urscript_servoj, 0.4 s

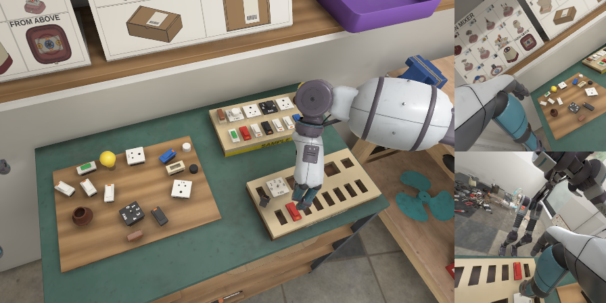R joints 117 54 -103 100 126 -92 -108, 586 -258 144, -1 0 -100, -87 49 1, 44, tips 21 14 153, 21 102 155, 9 55 93. L joints 87 62 -28 123 70 -105 44, 610 330 412, 0 0 -100, -100 0 0, 119, tips 22 14 152, 30 -130 154, 6 -130 154. Torso joints 482. Base. Camera 311 92 862, 52 -24 -82, -35 -94 5
servoj([2.0374, 0.9434, -1.7991, 1.7379, 2.2060, -1.5989, -1.8901]) # right
rq_move(161) # right
set_thumb([0.021, 0.014, 0.153]) # right
set_index([0.021, 0.102, 0.155]) # right
set_middle([0.009, 0.055, 0.093]) # right
servoj([1.5162, 1.0795, -0.4898, 2.1508, 1.2222, -1.8299, 0.7668]) # left
rq_move(0) # left
set_thumb([0.022, 0.014, 0.152]) # left
set_index([0.030, -0.130, 0.154]) # left
set_middle([0.006, -0.130, 0.154]) # left
set_torso([0.482])
set_base([0.000, 0.000, 0.0000])

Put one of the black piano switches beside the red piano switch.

servoj([2.0526, 0.9770, -1.8056, 1.7814, 2.2336, -1.2746, -1.4514]) # right
rq_move(156) # right
set_thumb([0.021, 0.012, 0.153]) # right
set_index([0.022, 0.103, 0.155]) # right
servoj([1.5204, 1.0789, -0.4889, 2.1508, 1.2234, -1.8325, 0.7669]) # left
set_torso([0.481])
set_base([0.000, 0.000, 0.0002])
